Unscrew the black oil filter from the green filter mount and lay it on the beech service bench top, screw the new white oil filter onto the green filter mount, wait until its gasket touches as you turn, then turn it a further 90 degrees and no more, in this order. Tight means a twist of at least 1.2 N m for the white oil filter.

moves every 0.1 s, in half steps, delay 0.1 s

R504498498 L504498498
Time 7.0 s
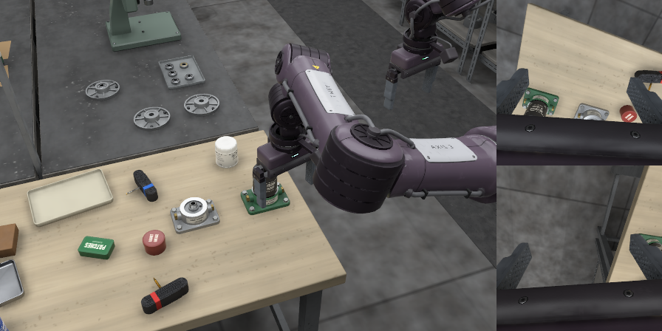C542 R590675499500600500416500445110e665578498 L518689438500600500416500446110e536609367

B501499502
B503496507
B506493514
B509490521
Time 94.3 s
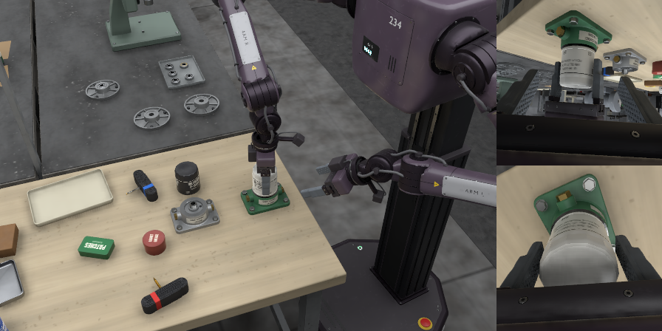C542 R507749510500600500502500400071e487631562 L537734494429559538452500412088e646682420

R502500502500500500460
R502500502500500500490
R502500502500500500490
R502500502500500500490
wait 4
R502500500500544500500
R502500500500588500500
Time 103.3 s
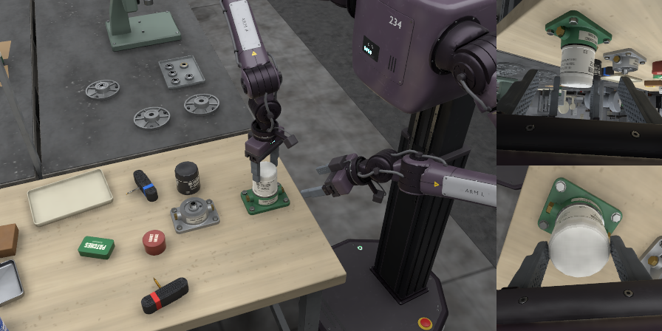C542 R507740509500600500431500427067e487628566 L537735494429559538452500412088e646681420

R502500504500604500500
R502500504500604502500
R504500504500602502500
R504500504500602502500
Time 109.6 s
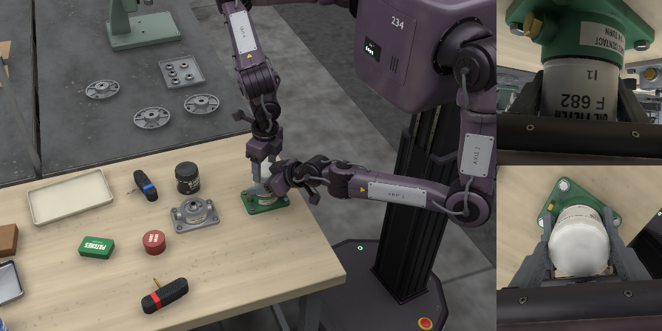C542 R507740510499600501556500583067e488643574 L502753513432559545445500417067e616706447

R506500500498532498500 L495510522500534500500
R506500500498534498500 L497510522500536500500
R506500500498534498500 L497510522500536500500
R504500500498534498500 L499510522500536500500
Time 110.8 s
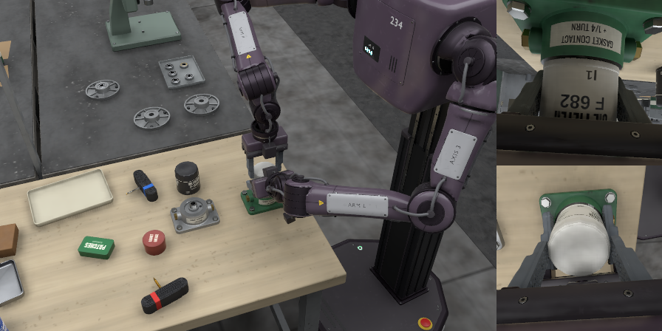C542 R507740510499600501594500533067e488643574 L505753516471558576407500464067e593699438

hold
L504504512
R504500500498504500521 L504500506498510498520
L506498504
hold
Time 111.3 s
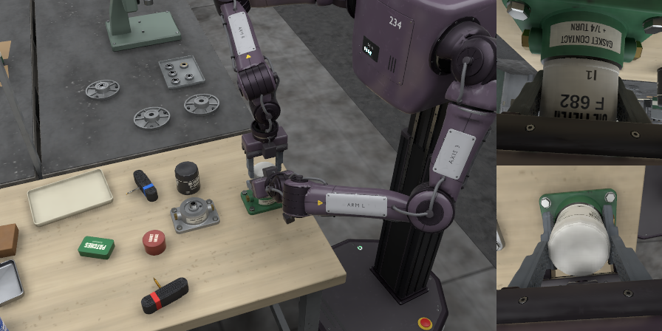C542 R507740510500600501595500533067e488643574 L505753516471558576406500465067e593699437

hold
hold
hold
R502494500500502500522 L502498500
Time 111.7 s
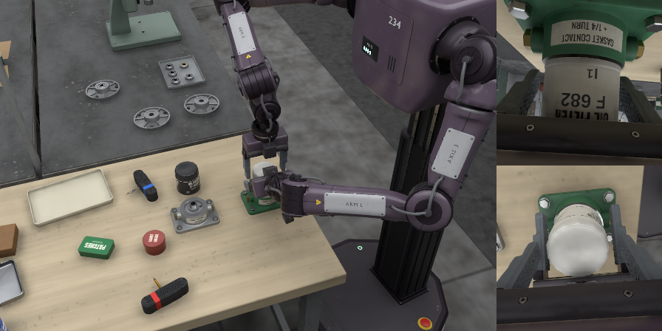C542 R507740510500600501595500531088e488644574 L505753516473558577405500467087e592699437

R502476500 L506486482
R500452500e496460498 L515472460500502500500
R502432498e494428496 L521462438e508494480
R504420498e498418496 L528458427500500500523e525478449
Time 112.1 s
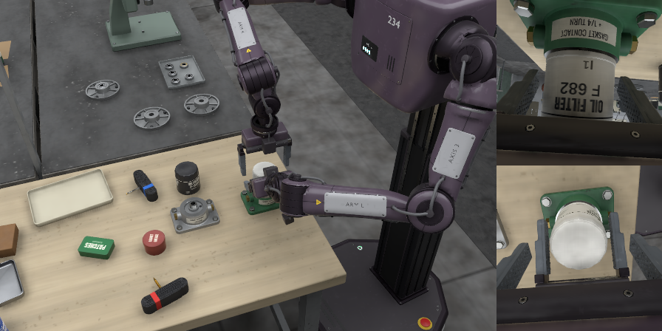C542 R507735510500600500595500530110e487639575 L506750512475559577405500469087e593697434

R504414498e504412496 L530460421
R504416500e510410498 L528462417
R502430500e512430502 L528464419
R502446502e512450502 L526468423
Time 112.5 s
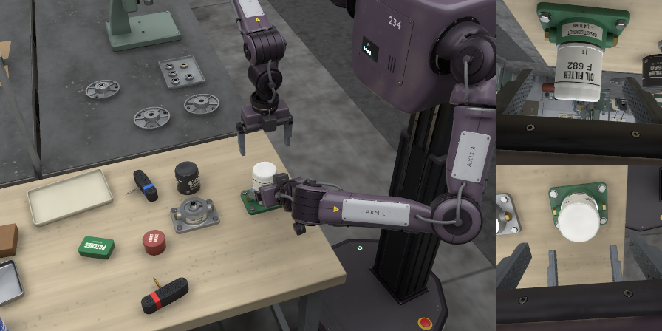C542 R507717509499600500595500530110e488620574 L512741494475559577405500468107e601692423

R502470502 L522472434
R502490502 L517478448
L511488470
hold
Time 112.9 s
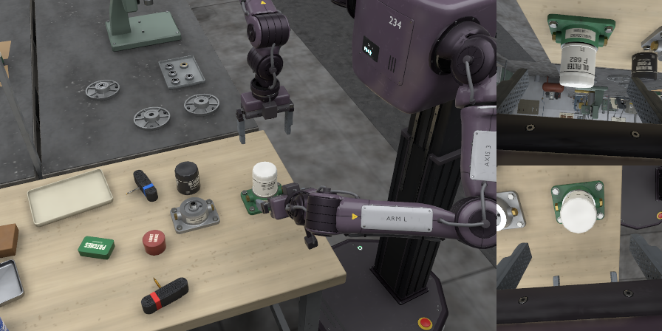C542 R508709509500600501595500530110e490613575 L517735479475559577405500469110e608687415

hold
hold
hold
hold
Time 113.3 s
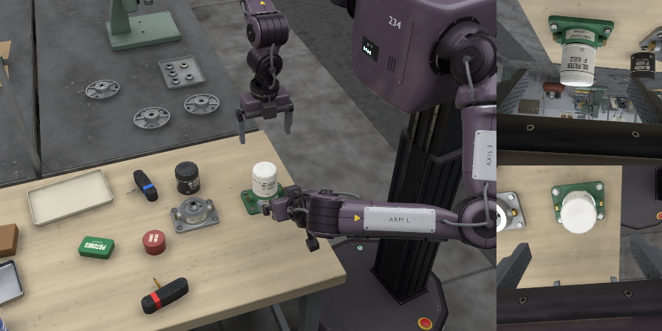C542 R507709510500600501595500530110e490613575 L518734478475559577405500469110e608686414

hold
hold
hold
hold
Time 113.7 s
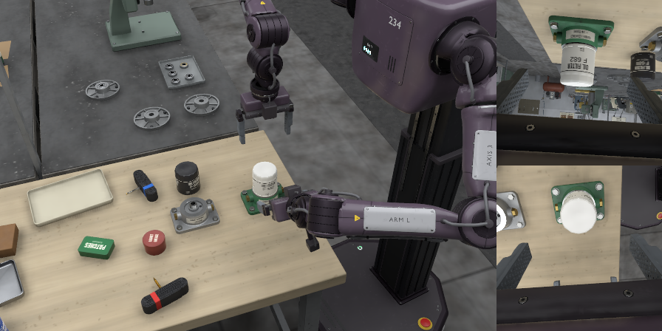C542 R507709510500600501595500530110e490613575 L518734478475559577405500469110e608686414

hold
hold
hold
hold
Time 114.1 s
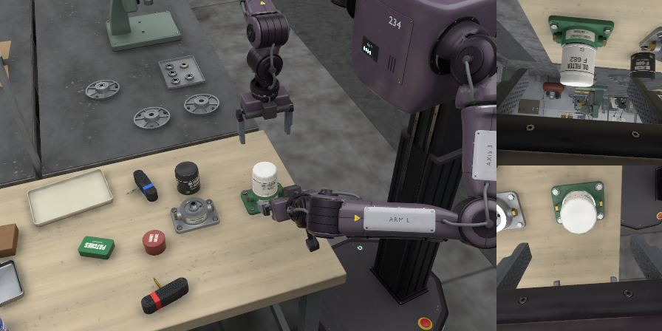C542 R507709510500600501595500530110e490613575 L518734478475559577405500469110e608686414

hold
hold
hold
hold
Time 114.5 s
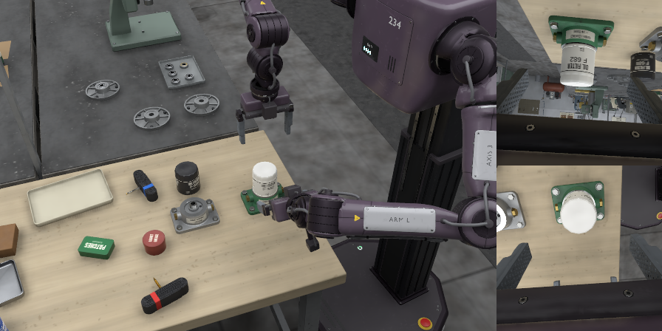C542 R507709510500600501595500530110e490613575 L518734478475559577405500469110e608686414

done
